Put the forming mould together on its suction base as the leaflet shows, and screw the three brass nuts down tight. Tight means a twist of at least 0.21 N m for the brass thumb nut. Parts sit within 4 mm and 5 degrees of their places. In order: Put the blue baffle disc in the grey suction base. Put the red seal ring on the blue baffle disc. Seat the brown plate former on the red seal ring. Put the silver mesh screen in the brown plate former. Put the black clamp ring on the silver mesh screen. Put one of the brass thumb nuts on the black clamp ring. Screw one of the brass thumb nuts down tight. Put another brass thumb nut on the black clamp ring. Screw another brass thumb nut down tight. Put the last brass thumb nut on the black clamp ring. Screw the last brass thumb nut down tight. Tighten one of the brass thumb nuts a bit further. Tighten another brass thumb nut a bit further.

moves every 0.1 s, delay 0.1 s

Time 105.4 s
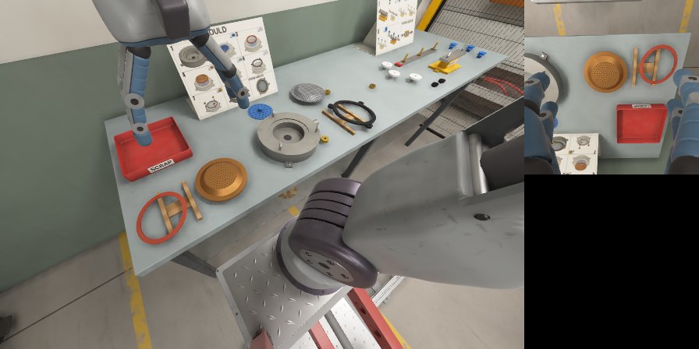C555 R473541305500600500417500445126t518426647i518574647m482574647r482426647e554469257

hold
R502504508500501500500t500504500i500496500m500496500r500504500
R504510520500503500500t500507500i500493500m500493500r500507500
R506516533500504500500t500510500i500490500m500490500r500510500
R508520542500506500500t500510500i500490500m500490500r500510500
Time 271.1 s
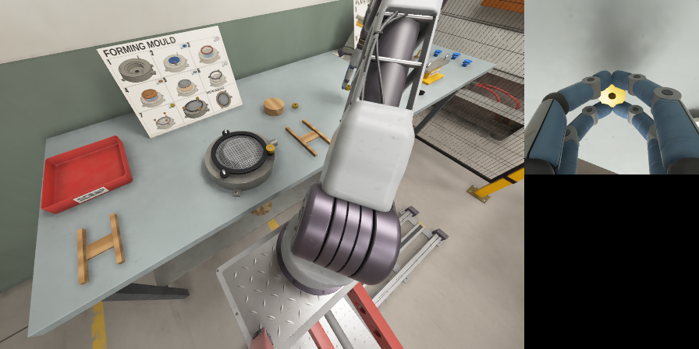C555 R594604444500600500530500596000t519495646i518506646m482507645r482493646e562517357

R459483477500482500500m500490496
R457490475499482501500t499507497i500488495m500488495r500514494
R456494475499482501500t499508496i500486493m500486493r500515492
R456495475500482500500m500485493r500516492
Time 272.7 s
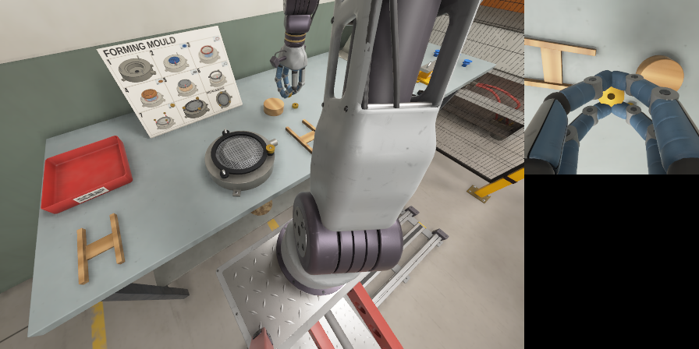C555 R520589401501600500428500569000t519496645i518504645m482506645r482494646e526476320

R456496475500482500500
R456495475500482500500
R456495476499482501500
R456495476499482501500
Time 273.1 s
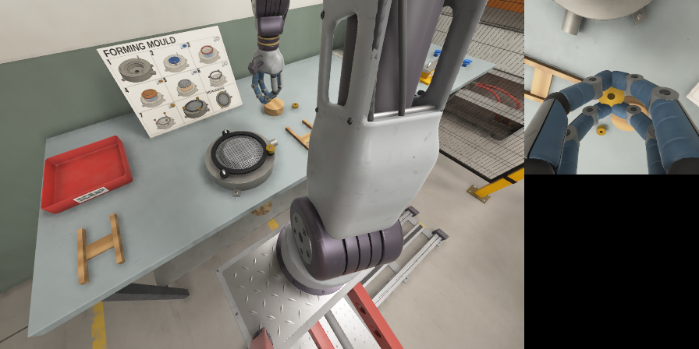C555 R501587389501600501412500547000t519496645i518504645m482506645r482494646e520473311

R456496475500482500500
R456495474500482500500
R456495475499482501500
R459495477499483501500
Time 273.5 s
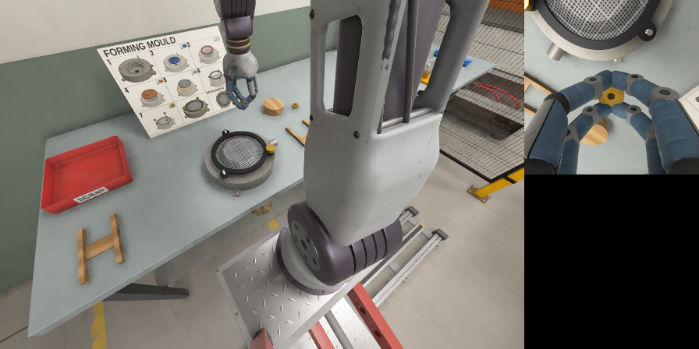C555 R481585378501600501402501522000t519496645i518504645m482506645r482494646e515471305

R467496481500486501500
R476497487500490500500
R488498493
hold
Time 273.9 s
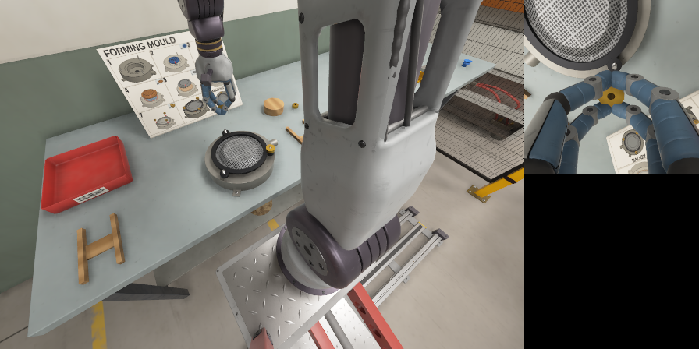C555 R467583370500600500400500500000t519496645i518504645m482506645r482494646e511471302

R500500500500500501500
hold
R500501500500499500500
R501509501500494500500
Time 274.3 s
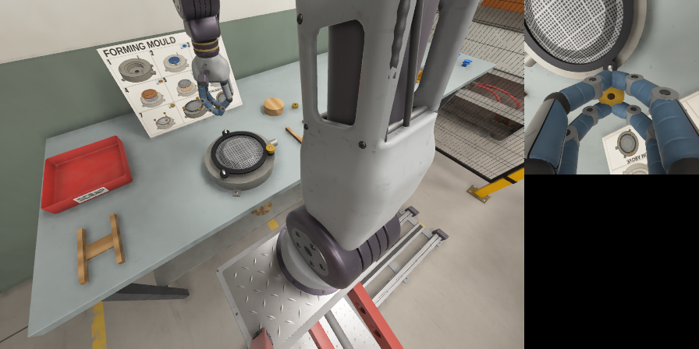C555 R466583369500600500400500499000t519496645i518504645m482505645r482494646e510471301

R501518501500489500500
R501524501500486500500
R500525501500485500500
R500523501500487500500
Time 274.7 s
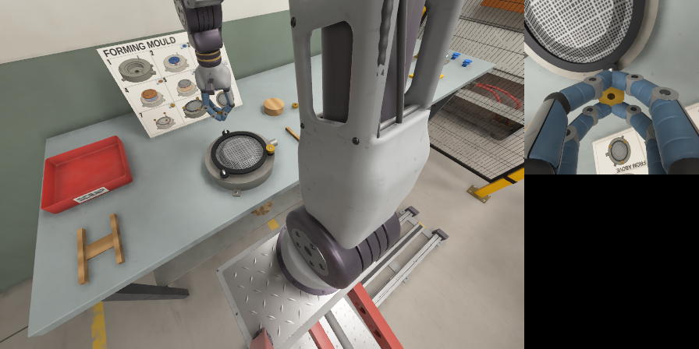C555 R466590370500600500401500485000t519496645i518504645m482505645r482494646e508472305

R500520500500489500500
R500515500
R500511500500494500500
R500506500500477500500
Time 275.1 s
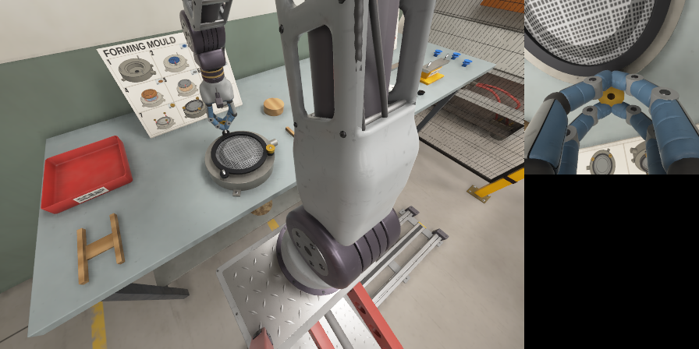C555 R466599370500600500405500470000t519496645i518504645m482506645r482494646e506474309

R500503500501457500500
R500501500501448500500
R500502500500446500500
R500503500500446500500
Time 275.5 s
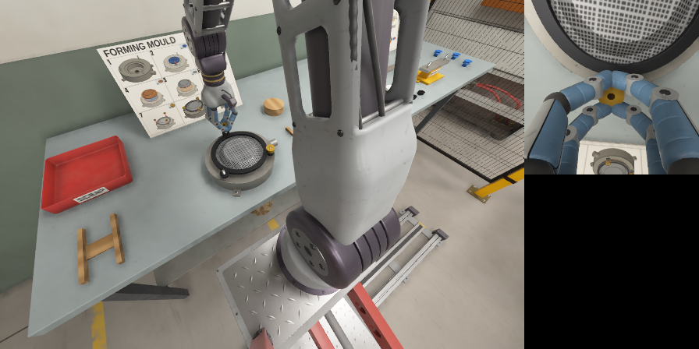C555 R466600370500600500434500425000t519497645i518504645m482505645r482494646e505475310

R500503500500446499500
R500504500501446499500
R500505500500450500500
R500505499500468500500
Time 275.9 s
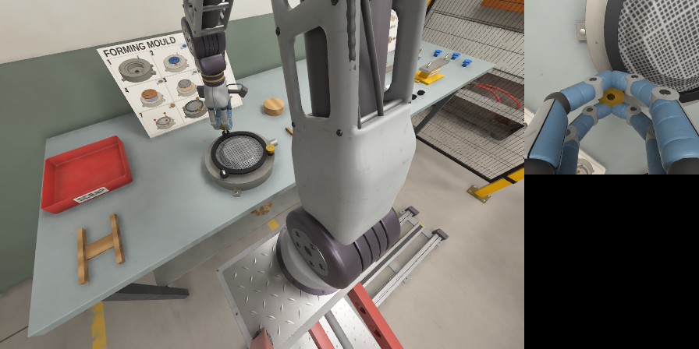C555 R466601370500600500509500400000t519497645i518504645m482505645r482494646e505475310

hold
hold
hold
R500503500
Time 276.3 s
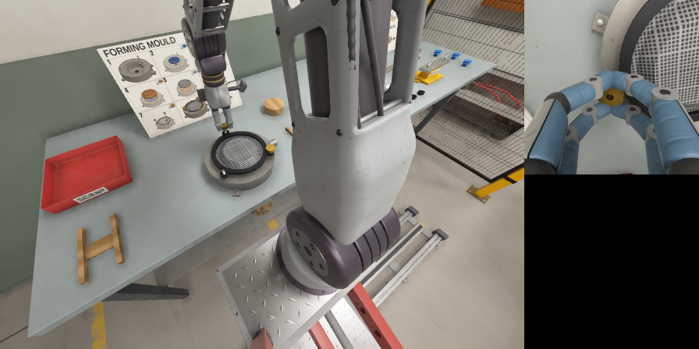C555 R466601370500600500536500407000t520497645i518504645m482504644r482494646e505475310

R499502501
R499502500
R499502499
R499502498
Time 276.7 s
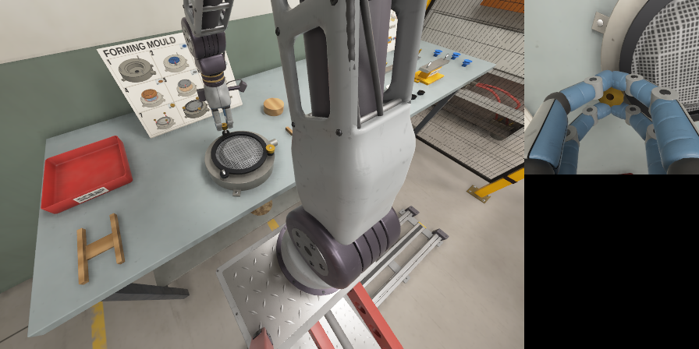C555 R466601370500600500536500407000t520497645i518504645m482504644r482494646e505475310

R500502498
R501502498
R501502499
R502502500
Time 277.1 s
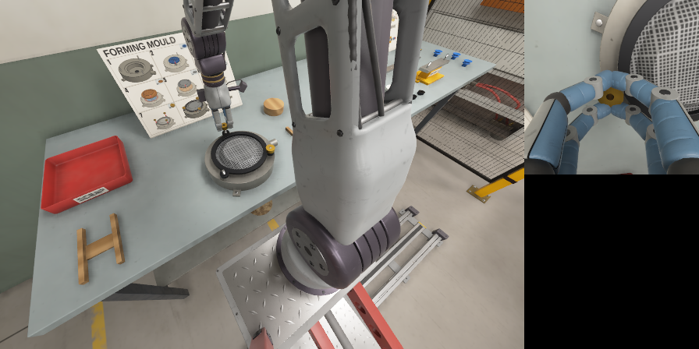C555 R466601370500600500536500407000t520497645i518503645m482504644r482494646e505475310

R502502501
R501502501
R499501502
R498500502
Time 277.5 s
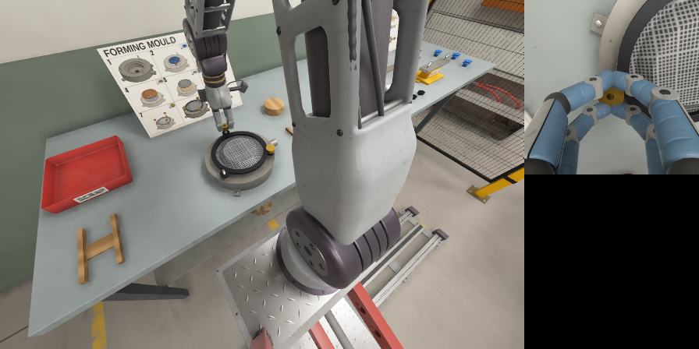C555 R466601370500600500536500407000t520497645i518504645m482505645r482494646e505475310

hold
R499501501
R499502500
hold
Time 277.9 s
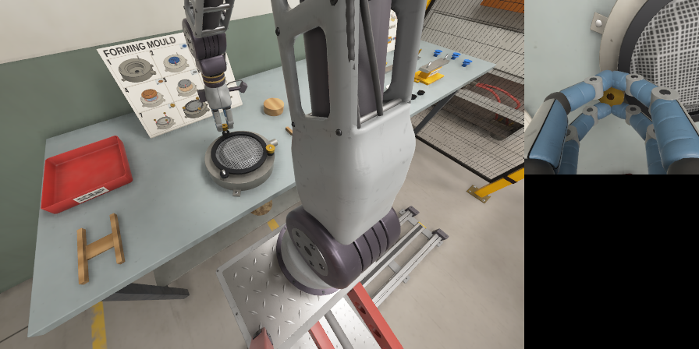C555 R466601370500600500536500407000t520497645i518504645m482505645r482494646e505475310

hold
hold
R500504501
R500507501500502500500
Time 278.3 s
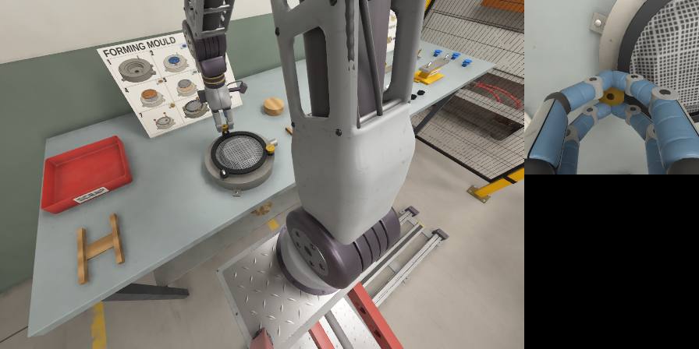C555 R466602370500600500536500407000t520497645i518504645m482505645r482494646e505475310

R499505501500509500500
R499502502500518500500
R499502502500533500500
R499501502500547501500
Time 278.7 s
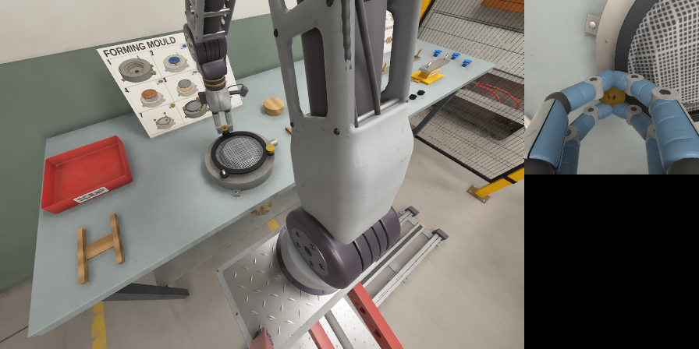C555 R466603370500600500524500403000t520497645i518504645m482506645r482495645e504476311

R499501502500553501500
R499502502500555500500
R499501502500555500500
R499501502500554500500
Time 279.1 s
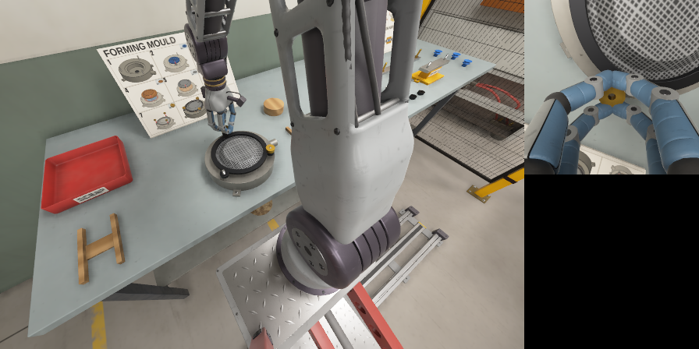C555 R466603370500600500452500412000t520497645i518504645m482506645r482495645e504476311

R499502502500554500500
R499501502500555500500
R499501502500555500500
R499501502500555501500
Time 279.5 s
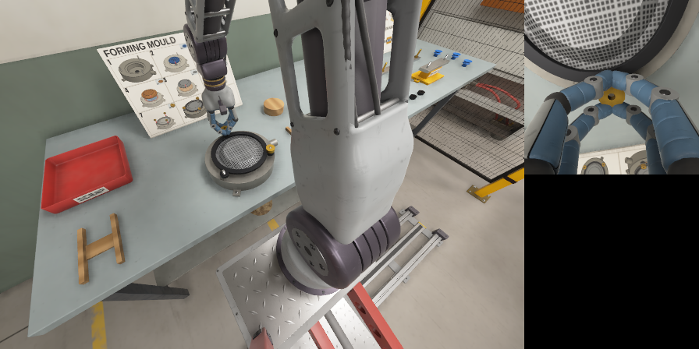C555 R466603369500600500404500473000t520497645i518504645m482506645r482495645e504476311

R499501502500554501500
R499501502500554500500
R499501502500555500500
R500501502500555500500
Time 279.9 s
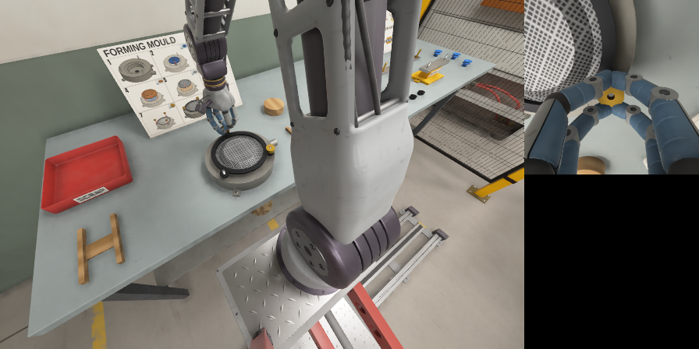C555 R466603370500600500414500550000t520497645i518503645m482505645r482495645e504476311

R500501501500554501500
R500501501500554501500
R499501501500555500500
R499501501500554500500
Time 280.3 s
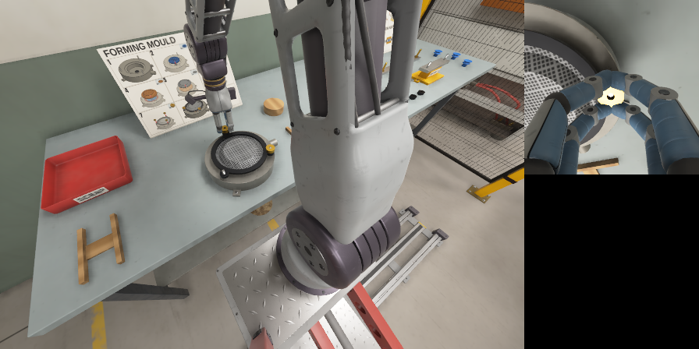C555 R466603370500600500476500597000t520496645i518503645m482505645r482494645e504476311

R499501501500554501500
R499501501500554501500
R499501501500554500500
R499501501500554500500
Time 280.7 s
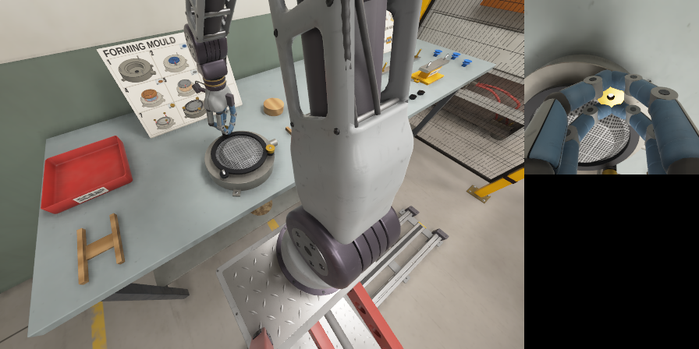C555 R466603370500600500554500584000t520497645i518503645m482505645r482494645e504476311

R499501501500554500500
R499501502500554501500
R498501502500554501500
R498501502500554500500
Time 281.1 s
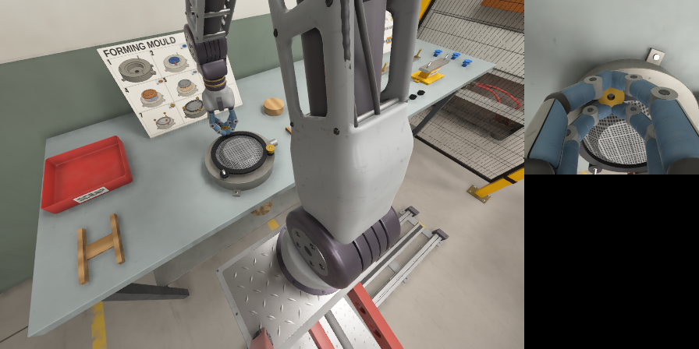C555 R466603370500600500598500520000t520497645i518503645m482505645r482495645e504476311

R499501502500554500500
R499501502501552500500
R499501502501538500500
R499501502500521500500
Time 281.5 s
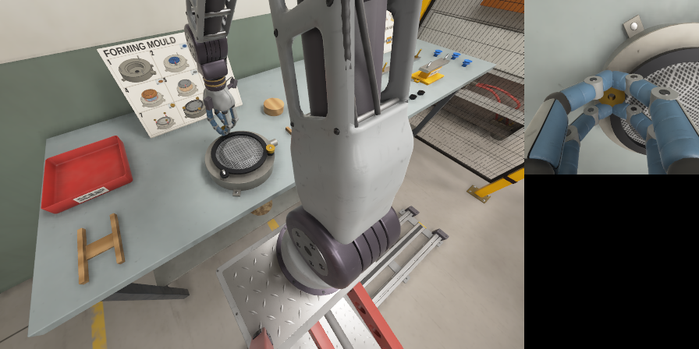C555 R466603370500600500583500445000t520497645i518504645m482506645r482495645e504476311

R499501502500509500500
R499501502500503500500
hold
hold
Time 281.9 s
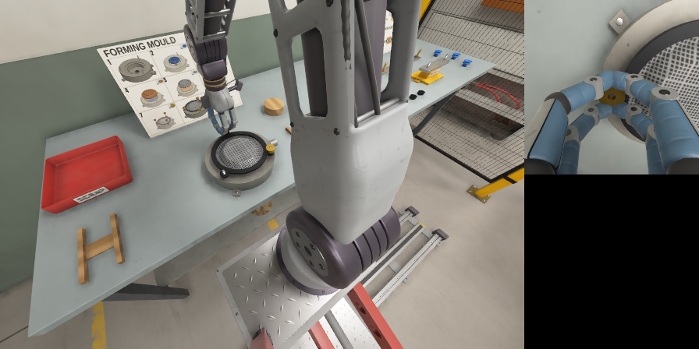C555 R466603370500600500571500430000t520497645i518504645m482506645r482495645e504476311

R499501502500492500500t499505497i500489494m500489494r500512494
R499501502500485500500t499495499i500501498m500499498r500500498
R499500502501488500500t499484502i500513501m500512501r500488501
R499500502501494500500t499481503i500517502m500516502r500483502
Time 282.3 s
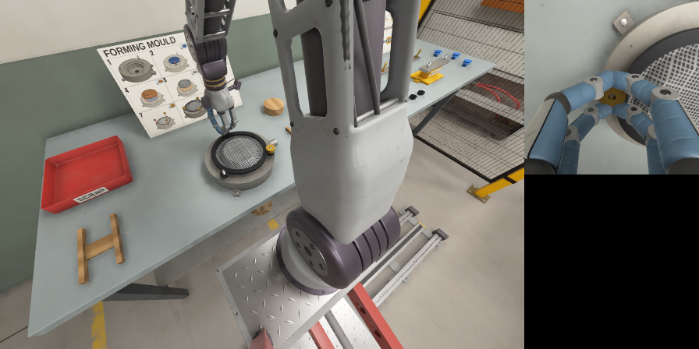C555 R466603370500600499578500438000t520497644i518505645m482506645r482495645e504476312

R500499501500497500500t499483502i500518502m500517502r500482502
Rt500493501i500513501m500514501r500489501
Rt500498500i500504500m500505500r500496500
Rt500501500m500499500
